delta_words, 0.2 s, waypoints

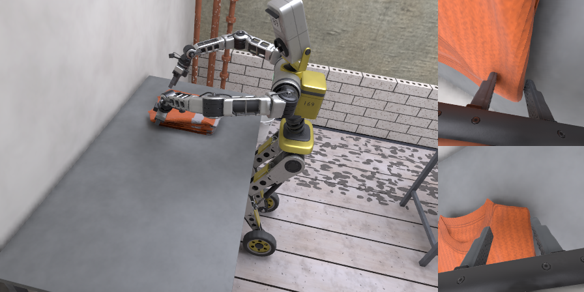R -174 876 1579, -42 90 -16, 20 26 95, 60. L -210 922 1302, -29 86 42, -19 38 -91, 44. Base. Camera 1778, 6 63 77, 99 -10 0

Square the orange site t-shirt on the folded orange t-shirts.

R right 0 L right 1 up 2 away 4 tipaway 0 close 10 B500500500
